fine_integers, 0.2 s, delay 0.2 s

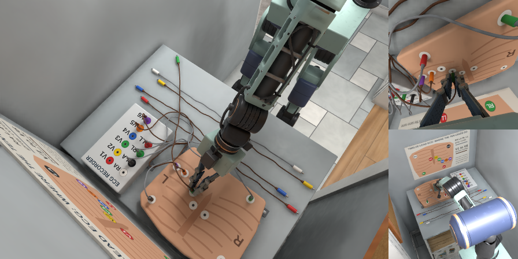R 708 55 78, 57 -10 -82, 20 98 1, 10. Base. Camera 800 171 828, -28 -28 -92, -61 79 -5
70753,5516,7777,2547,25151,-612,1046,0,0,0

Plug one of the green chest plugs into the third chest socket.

70513,5521,6347,2576,25193,-668,553,11,6,0
